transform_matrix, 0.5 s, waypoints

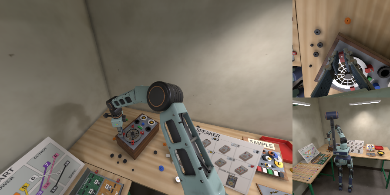R 380 466 948, 0 0 -100, 93 37 0, 15. Base. Head 17 35. Camera 5 160 1575, 79 23 -57, 29 -96 0
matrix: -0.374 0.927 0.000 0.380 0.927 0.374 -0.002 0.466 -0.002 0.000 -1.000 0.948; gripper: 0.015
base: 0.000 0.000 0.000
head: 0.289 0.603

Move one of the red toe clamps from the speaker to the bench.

matrix: -0.374 0.927 0.000 0.380 0.927 0.374 -0.001 0.465 -0.001 -0.001 -1.000 0.976; gripper: 0.010
